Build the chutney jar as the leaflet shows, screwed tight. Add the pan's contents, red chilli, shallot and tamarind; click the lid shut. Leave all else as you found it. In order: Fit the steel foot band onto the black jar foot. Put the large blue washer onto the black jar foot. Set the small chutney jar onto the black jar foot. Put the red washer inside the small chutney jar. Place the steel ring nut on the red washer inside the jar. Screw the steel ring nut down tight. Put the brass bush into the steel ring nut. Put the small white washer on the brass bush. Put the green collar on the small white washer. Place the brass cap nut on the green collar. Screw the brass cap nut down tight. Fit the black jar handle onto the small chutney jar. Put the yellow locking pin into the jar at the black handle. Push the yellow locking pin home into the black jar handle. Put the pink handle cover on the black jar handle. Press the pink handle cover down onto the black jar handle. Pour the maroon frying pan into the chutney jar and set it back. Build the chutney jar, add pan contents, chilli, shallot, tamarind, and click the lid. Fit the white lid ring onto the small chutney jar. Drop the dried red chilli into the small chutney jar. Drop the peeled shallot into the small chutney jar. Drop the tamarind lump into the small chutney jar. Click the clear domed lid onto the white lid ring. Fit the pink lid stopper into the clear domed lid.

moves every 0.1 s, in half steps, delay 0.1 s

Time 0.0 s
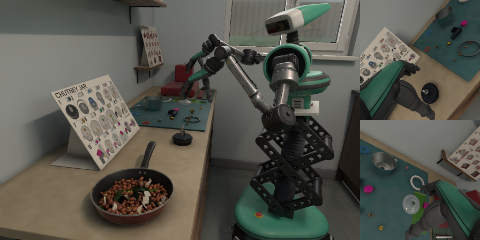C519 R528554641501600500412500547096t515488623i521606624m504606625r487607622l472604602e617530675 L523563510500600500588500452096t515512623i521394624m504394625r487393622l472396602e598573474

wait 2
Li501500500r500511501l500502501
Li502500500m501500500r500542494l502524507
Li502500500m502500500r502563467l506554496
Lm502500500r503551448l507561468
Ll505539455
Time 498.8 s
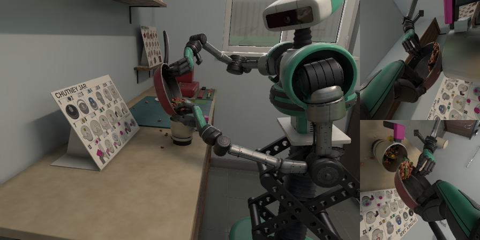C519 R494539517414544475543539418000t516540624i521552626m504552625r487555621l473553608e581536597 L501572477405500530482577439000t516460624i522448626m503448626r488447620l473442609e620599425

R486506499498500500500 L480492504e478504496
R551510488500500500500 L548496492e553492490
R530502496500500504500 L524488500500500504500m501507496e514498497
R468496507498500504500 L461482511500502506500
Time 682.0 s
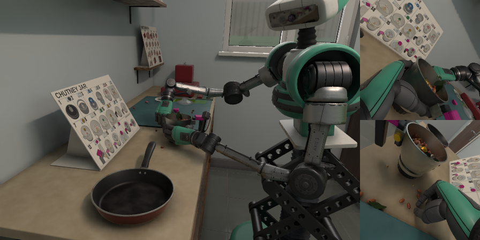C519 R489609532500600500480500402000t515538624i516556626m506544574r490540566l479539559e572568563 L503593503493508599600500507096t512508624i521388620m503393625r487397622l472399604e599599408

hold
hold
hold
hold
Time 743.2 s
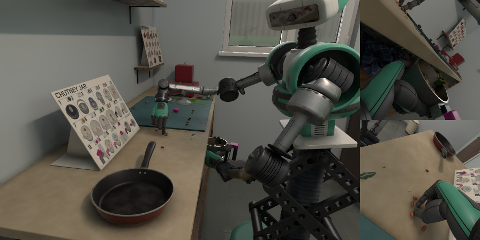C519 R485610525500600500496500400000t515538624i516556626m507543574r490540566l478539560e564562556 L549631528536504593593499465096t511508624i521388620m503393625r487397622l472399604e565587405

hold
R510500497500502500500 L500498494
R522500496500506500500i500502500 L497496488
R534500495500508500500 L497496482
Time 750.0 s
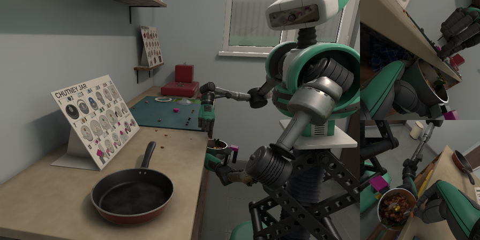C519 R539609521500600500493500400000t515538624i516556625m507543574r490540566l478539560e610578580 L548631521536504593593499465096t511508624i521388620m503393625r487397622l472399604e564585400

hold
hold
hold
hold
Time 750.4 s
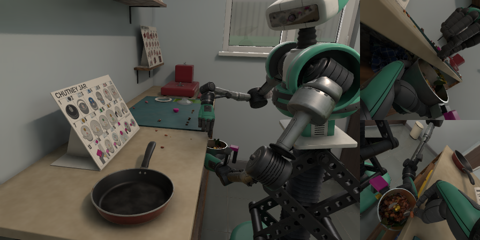C519 R539609521500600500493500400000t515538624i516556625m507543574r490540566l478539560e610578580 L548631521536504593593499465096t511508624i521388620m503393625r487397622l472399604e564585400

hold
hold
hold
hold
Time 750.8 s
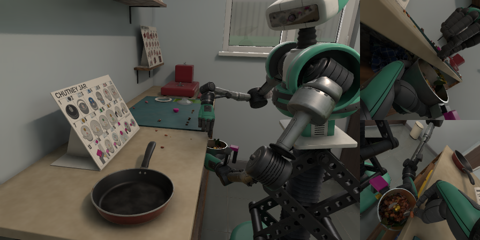C519 R539609521500600500493500400000t515538624i516556625m507543574r490540566l478539560e610578580 L548631521536504593593499465096t511508624i521388620m503393625r487397622l472399604e564585400

hold
hold
hold
hold
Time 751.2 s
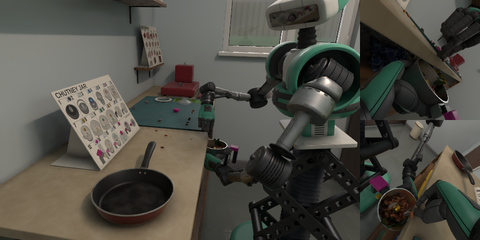C519 R539609521500600500493500400000t515538624i516556625m507543574r490540566l478539560e610578580 L548631521536504593593499465096t511508624i521388620m503393625r487397622l472399604e564585400

hold
hold
hold
hold
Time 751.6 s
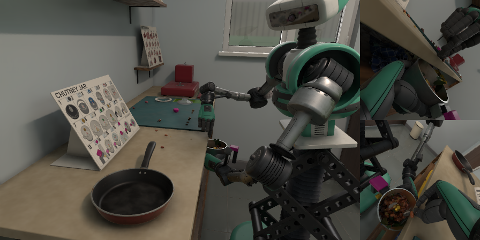C519 R539609521500600500493500400000t515538624i516556625m507543574r490540566l478539560e610578580 L548631521536504593593499465096t511508624i521388620m503393625r487397622l472399604e564585400

hold
hold
hold
R512500499501500512500
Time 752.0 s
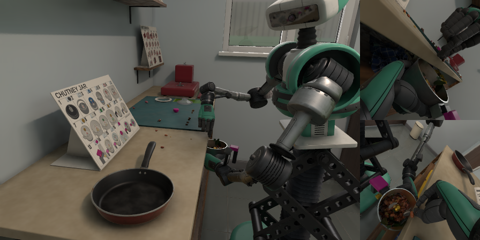C519 R539609521500600500493500400000t515538624i516556625m507543574r490540566l478539560e610578580 L548631521536504593593499465096t511508624i521388620m503393625r487397622l472399604e564585400

R522500498500500524500
R530504498496500530500
R532508497490500531500
R528512498489502533500
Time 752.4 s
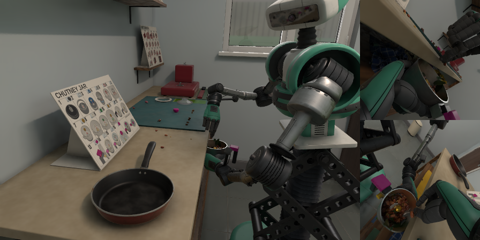C519 R543610520483599498493497400000t515538624i516556625m507543574r490540566l478539560e619576583 L548631521536504593593499464096t511508624i521388620m503393625r487397622l472399604e564585400

R520514498489502533500
R514514499493502533500
R508512499494502529500
R504506500497502518500
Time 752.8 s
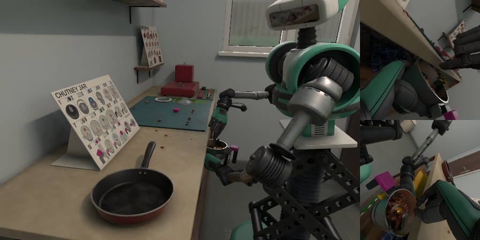C519 R546612520461592492493489401000t515538624i516556625m507543574r490540566l478539560e636572585 L548631521536504593593499464096t511508624i521388620m503393625r487397622l472399604e564585400

hold
hold
hold
hold
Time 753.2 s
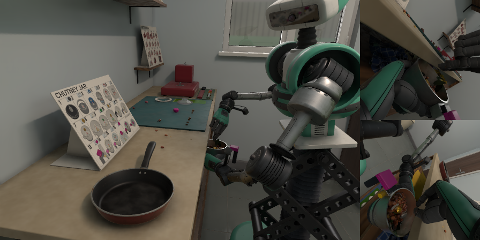C519 R546613520456589492493488401000t515538624i516556625m507543574r490540566l478539560e640571585 L548631521536504593593499465096t511508624i521388620m503393625r487397622l472399604e564585400

hold
hold
hold
hold
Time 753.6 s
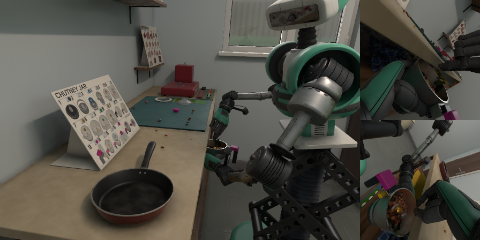C519 R546613520456589492493488401000t515538624i516556625m507543574r490540566l478539560e640571585 L548631521536504593593499465096t511508624i521388620m503393625r487397622l472399604e564585400

hold
hold
hold
hold
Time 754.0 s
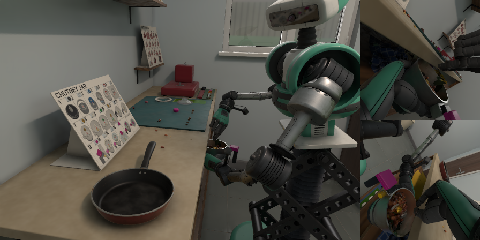C519 R546613520456589492493488401000t515538624i516556625m507543574r490540566l478539560e640571585 L548631521536504593593499465096t511508624i521388620m503393625r487397622l472399604e564585400

hold
hold
hold
hold
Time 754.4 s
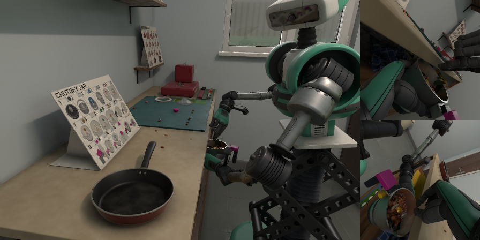C519 R546613520456589492493488401000t515538624i516556625m507543574r490540566l478539560e640571585 L548631521536504593593499465096t511508624i521388620m503393625r487397622l472399604e564585400

hold
hold
hold
hold
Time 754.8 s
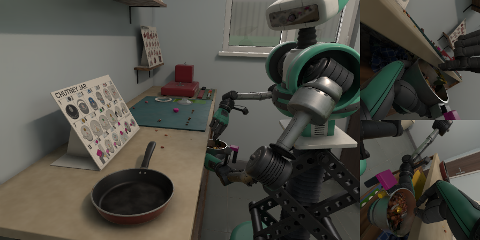C519 R546613520456589492493488401000t515538624i516556625m507543574r490540566l478539560e640571585 L548631521536504593593499465096t511508624i521388620m503393625r487397622l472399604e564585400

hold
hold
hold
hold
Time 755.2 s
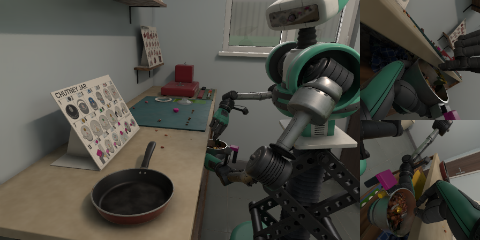C519 R546613520456589492493488401000t516538624i516556625m507543574r490540566l478539560e640571585 L548631521536504593593499465096t511508624i521388620m503393625r487397622l472399604e564585400

hold
hold
hold
hold
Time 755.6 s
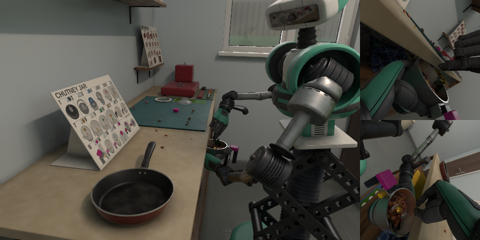C519 R546613520456589492493488401000t515538624i516556625m507543574r490540566l478539560e640571585 L548631521536504593593499465096t511508624i521388620m503393625r487397622l472399604e564585400

hold
hold
hold
hold
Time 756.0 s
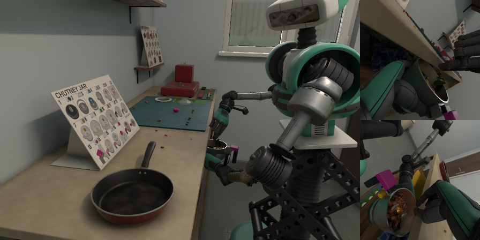C519 R546613520456589492493488401000t515538624i516556625m507543574r490540566l478539560e640571585 L548631521536504593593499465096t511508624i521388620m503393625r487397622l472399604e564585400

hold
hold
hold
hold
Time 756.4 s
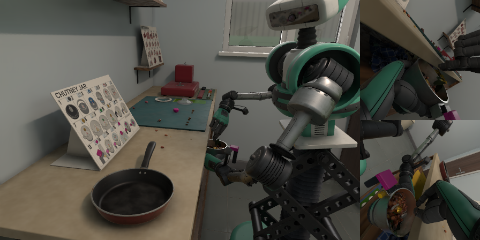C519 R546613520456589492493488401000t515538624i516556625m507543574r490540566l478539560e640571585 L548631521536504593593499465096t511508624i521388620m503393625r487397622l472399604e564585400

hold
hold
hold
hold
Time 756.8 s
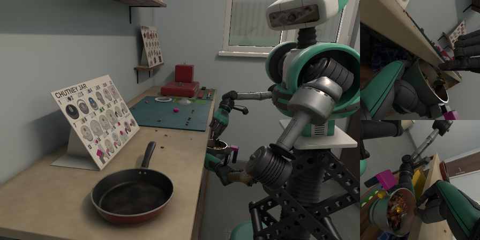C519 R546613520456589492493488401000t515538624i516556625m507543574r490540566l478539560e640571585 L548631521536504593593499465096t511508624i521388620m503393625r487397622l472399604e564585400

hold
R498490498505498486500
R494480498508498471500
R488472499509500465500
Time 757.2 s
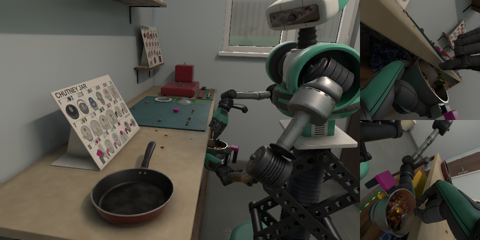C519 R545612520462592494493490401000t516538624i516556625m507543574r490540566l478539560e638571585 L548631521535504593593499465096t511508624i521388620m503393625r487397622l472399604e564585400

R482470497509502465500
R470474496508502471500 L500496494
R456480498506502477500 L499496486
R436484499505504482500 L496498478
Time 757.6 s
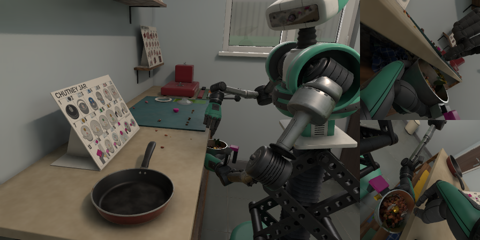C519 R541607520484599499491498400000t516538624i516556625m507543574r490540566l478539560e621574585 L548631520535504593593499465096t511508624i521388620m503393625r487397622l472399604e564585399

R418486499503506484500 L494498472
R404492498499506490500 L494498470
R398498500500506494500 L493496468
R396500500500506496500 L496496470
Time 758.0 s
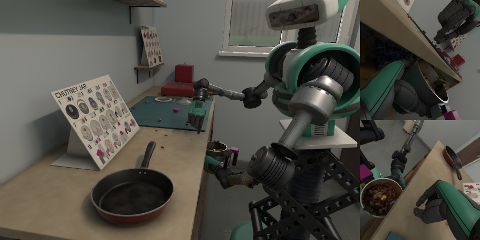C519 R523605519495600501487500401000t516538624i516556625m507543574r490540566l478539560e601577578 L547632514535505593594499465096t511508624i521388620m503393625r487397622l472399604e564583396

R396498500500506498500 L496496472
R396500500500506498500 L498498478500502500500
R396500500500506498500 L499498484
R400500502500508500500
